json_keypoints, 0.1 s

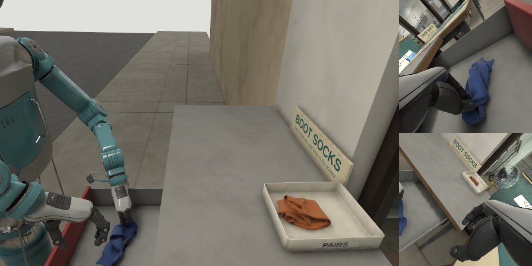R 420 -325 951, 0 0 -100, 97 26 0, 51, tips 15 14 124, 21 80 125, 4 80 125. L 417 -52 702, 1 -3 -100, -49 87 -4, 0, tips 16 -37 126, 17 -52 126, 5 -46 124. Base. Camera 646 -690 1401, 4 88 -47, 100 -3 2
{"right": {"points": [419.5, -325.0, 1071.3, 385.8, -333.7, 951.1, 454.0, -315.6, 951.4], "thumb": [15.0, 14.3, 124.4], "index": [20.9, 79.8, 125.2], "middle": [4.0, 80.0, 125.0]}, "left": {"points": [415.6, -47.8, 821.9, 412.3, -43.1, 701.6, 422.2, -60.5, 702.4], "thumb": [16.1, -37.1, 125.8], "index": [16.9, -52.0, 125.8], "middle": [4.7, -46.2, 123.7]}, "base": [0.0, 0.0, 0.000]}

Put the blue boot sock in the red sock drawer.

{"right": {"points": [419.5, -325.0, 1071.3, 385.9, -333.7, 951.1, 453.9, -315.7, 951.4], "thumb": [14.8, 14.5, 124.3], "index": [20.9, 79.6, 125.1], "middle": [4.0, 80.0, 124.7]}, "left": {"points": [415.6, -47.8, 823.4, 412.3, -43.1, 703.1, 422.2, -60.5, 703.9], "thumb": [16.6, -52.7, 119.8], "index": [19.9, -41.5, 121.8], "middle": [4.2, -48.7, 123.7]}}
